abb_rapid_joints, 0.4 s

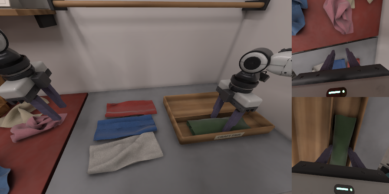R joints 117 53 -118 97 105 -82 -60, 478 -307 41, 0 1 -100, -99 -15 0, 66. L joints 106 65 -88 107 96 -95 -41, 465 319 117, 18 -4 -98, 98 13 17, 46. Torso joints 209. Base. Camera 157 0 412, 80 0 -60, 0 -100 0
T_ROB_R: MoveAbsJ [116.9,53.2,-118.3,96.7,105.2,-82.0,-60.0], vmax, fine, tool0;
T_ROB_R: g_MoveTo 66.0;
T_ROB_L: MoveAbsJ [105.7,65.0,-87.5,106.5,96.1,-94.8,-40.6], vmax, fine, tool0;
T_ROB_L: g_MoveTo 45.6;
Set_torso [208.6];
Set_base [0.0,0.0,0.0];

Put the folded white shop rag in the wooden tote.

T_ROB_R: MoveAbsJ [118.5,53.0,-117.9,96.2,106.4,-83.7,-60.3], vmax, fine, tool0;
T_ROB_L: MoveAbsJ [105.7,65.0,-87.6,106.5,96.1,-94.7,-40.6], vmax, fine, tool0;
